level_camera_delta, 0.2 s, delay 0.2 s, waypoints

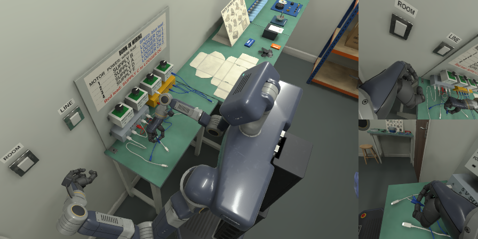R -90 1106 652, 24 87 -42, -87 0 -49, 0, tips 18 35 106, 19 56 108, 7 45 63, -10 43 56, -22 42 51. L -325 845 366, 37 48 79, 93 -26 -28, 11, tips 17 -28 106, 17 -66 108, 7 -43 74, -10 -40 66, -21 -39 60. Base. Camera 1216, 2 81 59, 100 -2 0

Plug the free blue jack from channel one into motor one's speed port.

R480485499501531497500t501509495i501491494m500500500r499500500l500500500 L500500500500500500501t500500500i500500500m500500500r500500500l500500500 B500499500
